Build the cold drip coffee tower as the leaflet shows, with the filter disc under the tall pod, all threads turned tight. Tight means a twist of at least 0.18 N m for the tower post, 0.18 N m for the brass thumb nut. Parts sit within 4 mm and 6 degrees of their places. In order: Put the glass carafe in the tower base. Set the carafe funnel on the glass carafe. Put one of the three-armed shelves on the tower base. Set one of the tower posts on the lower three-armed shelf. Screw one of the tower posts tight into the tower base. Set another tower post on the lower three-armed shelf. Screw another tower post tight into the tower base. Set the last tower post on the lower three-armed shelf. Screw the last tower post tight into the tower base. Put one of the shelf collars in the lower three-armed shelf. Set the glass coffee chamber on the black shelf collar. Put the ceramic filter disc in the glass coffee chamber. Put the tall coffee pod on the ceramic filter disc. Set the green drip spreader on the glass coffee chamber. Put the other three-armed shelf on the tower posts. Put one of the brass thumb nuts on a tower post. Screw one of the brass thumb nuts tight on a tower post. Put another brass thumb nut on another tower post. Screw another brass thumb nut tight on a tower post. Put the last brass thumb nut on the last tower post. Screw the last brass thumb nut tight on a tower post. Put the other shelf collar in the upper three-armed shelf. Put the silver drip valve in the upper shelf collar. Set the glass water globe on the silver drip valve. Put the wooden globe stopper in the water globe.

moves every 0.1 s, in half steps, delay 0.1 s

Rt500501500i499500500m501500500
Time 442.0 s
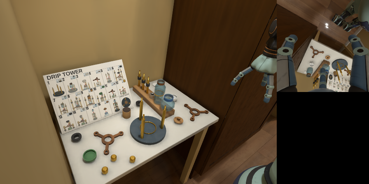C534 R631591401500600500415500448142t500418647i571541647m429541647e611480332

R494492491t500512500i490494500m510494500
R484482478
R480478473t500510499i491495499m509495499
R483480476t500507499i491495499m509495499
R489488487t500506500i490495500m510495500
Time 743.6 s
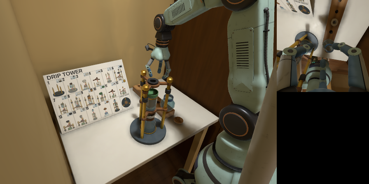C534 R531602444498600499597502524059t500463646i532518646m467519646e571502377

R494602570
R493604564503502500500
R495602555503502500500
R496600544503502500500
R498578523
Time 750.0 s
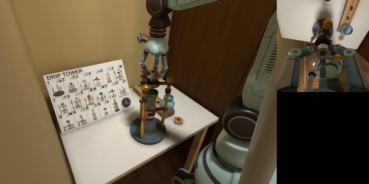C534 R521578402500600500597500522034t500475646i522513646m478512646e590495354

R500508500
R500510500
R500510500
R500510500
R501510498
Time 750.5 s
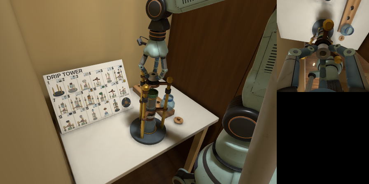C534 R521580402500600500597500522034t500475646i522513646m478512646e589495354

R501508498
R500504500
hold
hold
R500502500t500506498i492495497m507496498
Rt500501500i499500500m501500500
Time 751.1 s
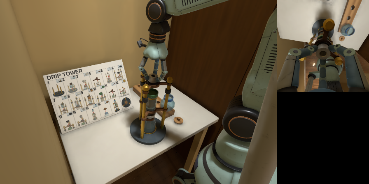C534 R521582402499600500597500522034t500475646i522513646m478512646e589495355

Rt500498500i502501500m498501500
Rt500496500i503502500m497502500
Rt500489500i509505500m491505500
Rt500482500i515509500m485509500
Rt500486500i512507500m488507500
hold
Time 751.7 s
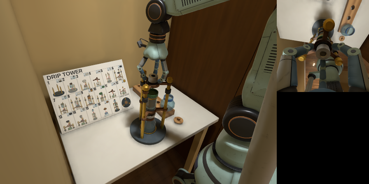C534 R521582402500600500597500522062t500460646i534520646m467519646e589495355

Rm497502500
hold
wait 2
R501486506
R505462513
R519460536500496500500
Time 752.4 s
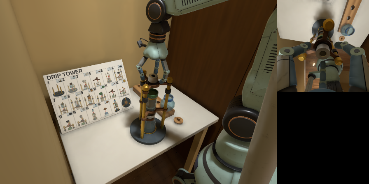C534 R521581403500600500597500522072t500456646i538522646m462522646e589495354

R537480568499492502500
R550516585500492500500
R558550581501492498500
R562576569
R560592558501500498500
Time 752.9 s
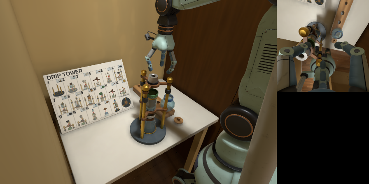C534 R533583422499600499596501529072t500456646i538522646m462522646e583496357

R556600550501504498500
R552606544503504500500
R546608535503504500500
R537608527503504500500
R524594517503504500500
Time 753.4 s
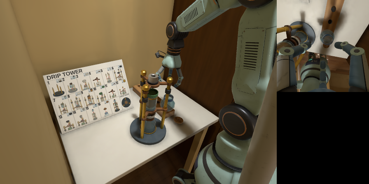C534 R546608433499600499597501526072t500456646i538522646m462522646e577498368

R511568508
R503538500
R501516498
hold
hold
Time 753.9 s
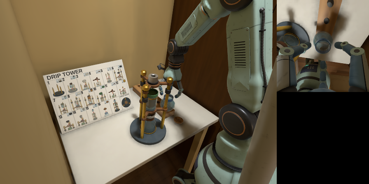C534 R549624436499600500597501524072t500456646i538522646m462522646e573501378

hold
hold
R498522499t500505500i496497500m504497500
R498540499
R500540500
R500528500t500504500i496498500m504498500
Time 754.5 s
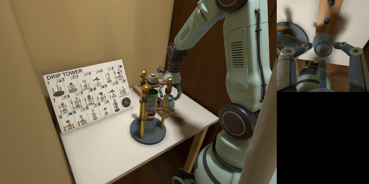C534 R549629436499600500597501524064t500460646i535520646m465520646e571503380

R501514498t500504500i496498500m504498500
Rt500504500i496498500m504498500
Rt500504500i496498500m504498500
Rt500504500i496498500m504498500
Rt500504500i496498500m504498500
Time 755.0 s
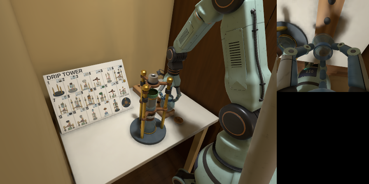C534 R549632436499600500597501524053t500466646i530517646m470517646e570504383

Rt500499500i501500500m504498500
Rt500504499i495497499m505497499
Rt500512497i485491495m513492495
R499502502t500519493i476486489m521488490
Rt500520493i475486489m523486489
R500496500i476486489
R500470500m523487490
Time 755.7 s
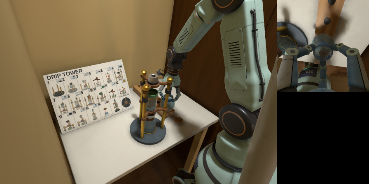C534 R549632436499600500597501524047t500469646i528517646m473515646e570504383

R498436499
R493406493i477485489
R484390484
R477384476498498499500
R474384471
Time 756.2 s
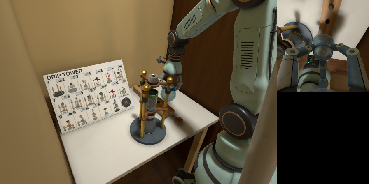C534 R547610434499600501597501524047t500469646i528516646m474515646e576499370

R471386469498498499500
R469388468500498500500
R464386464500498500500
R464388462
R463390459
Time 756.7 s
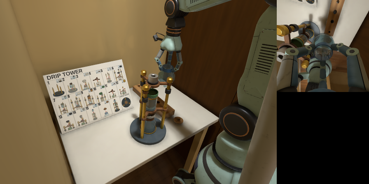C534 R537576423500600501596500526047t500469646i528516646m474515646e586495353

R461394455
R457398450497502500500
R455410443497504500500
R449434437497506500500
R451464438
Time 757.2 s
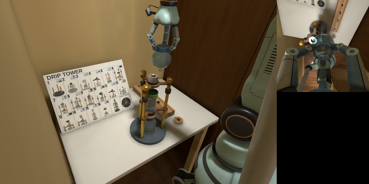C534 R527552410500600501597500524047t500469646i528516646m474515646e590495351

R465498456
R484522478499502502500
R493520493
hold
hold
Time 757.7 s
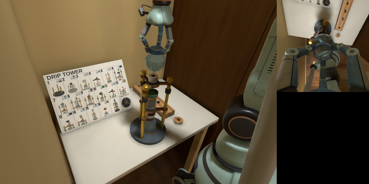C534 R521552402499600500597501523047t500469646i528516646m474515646e592495352

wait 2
R500500500
R498504499
R498506499
R500508500
R500510500
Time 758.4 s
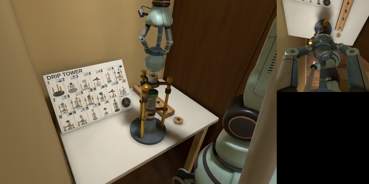C534 R521554402499600500597501523047t500469646i528516646m474515646e592495352

R500510500
R500510500
R500508500
R500508500
R500510500
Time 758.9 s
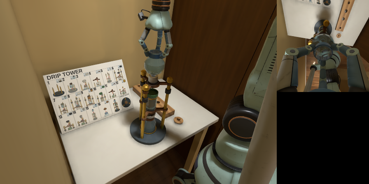C534 R521556402499600500597501523047t500469646i528516646m474515646e592495352

R500510500
R500510500
R500508500
hold
hold
R500500500
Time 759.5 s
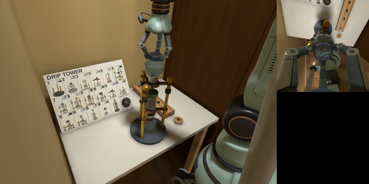C534 R521559402499600500597501523047t500469646i528516646m474515646e592495352

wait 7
Rt500513495i483489493m516491493
R500502500t500504499i495497499m505497499
Rt500499500i501501500m499501500
Rt500497500i503502500m497502500
Rt500495500i504502500m495503500
Rt500491500i508504500m491505500
Ri506503500m493504500
Rt500496500i503502500
hold
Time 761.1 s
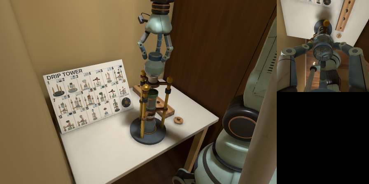C534 R521559402499600500597501523065t500459646i536520646m465520646e592495352

hold
hold
R500494500
R500486500
R500478500
R500476500
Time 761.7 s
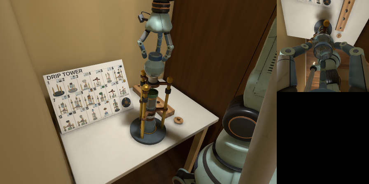C534 R521557402499600500597501523068t500458646i536521646m464521646e592495352

R500484500
hold
hold
R510482517500512500500t500507500i494496500m505496500
R520472537500526500500t500511500i490494500m510494500
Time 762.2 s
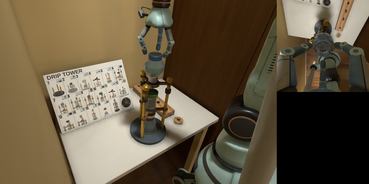C534 R521554402499600500597501523068t500458646i536521646m464521646e592495352

R538500554500538500500t500511500i490494500
R552540564500542500500t500510500i491495500m510495500
R558574554500532500500t500504499i494497498m505497499
R554598534501516498500t500503500i497498500m502499500
R552610517503502500500t500503499i495497499m504497499
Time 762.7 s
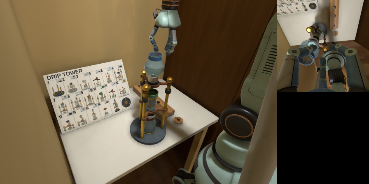C534 R531560415498600499600502492040t500472646i524514646m476514646e589495350

R549616511503492500500t500511497i487493495m513493495
R550616506501488498500t500501500i498499500m502499500
R548616505501486498500t500507498i491495497m509495497
R549616503503482500500t500495502i507504503m494503503
R549614503503482500500t500496502
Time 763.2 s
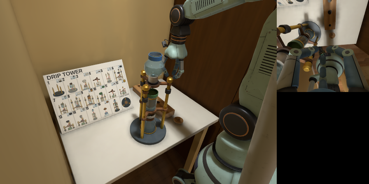C534 R546594419499600500600501499022t500480644i515509644m484510644e585495352

R549616503501482498500
R548616505501482498500
R546614504501482498500
R544614504500484500500
R536614504502486501500
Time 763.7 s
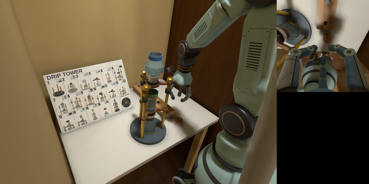C534 R558623421500600500599500515035t500474647i522513646m478513646e578497365

R529612501503488500500
R517586500
R507554500
R501526498
hold
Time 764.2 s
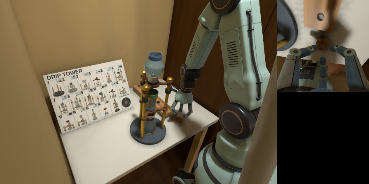C534 R565649421500600500597500522035t500474647i522513646m478513646e570506388

hold
hold
hold
R499516502t500505500i497498500m504498500
R499532502
R499532502t500505500i497498500
